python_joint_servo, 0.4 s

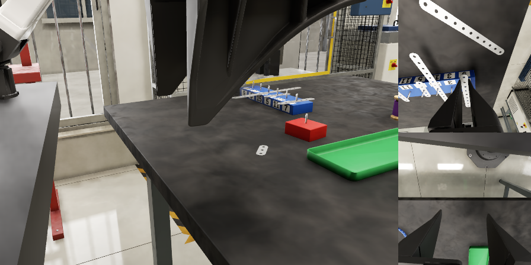R joints 13 -1 110 71 89 12, 279 -239 136, 0 2 -100, 0 100 2, 75. L joints 10 42 72 43 97 13, 556 225 48, 40 5 -91, -8 100 2, 11. Camera 216 -453 186, 32 89 -34, 94 -34 -2
right.servo_j([0.219, -0.009, 1.913, 1.233, 1.553, 0.215])
right.gripper.move(0.075)
left.servo_j([0.169, 0.736, 1.259, 0.744, 1.685, 0.219])
left.gripper.move(0.011)

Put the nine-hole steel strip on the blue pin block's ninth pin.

left.servo_j([0.169, 0.743, 1.259, 0.748, 1.685, 0.219])
left.gripper.move(0.006)
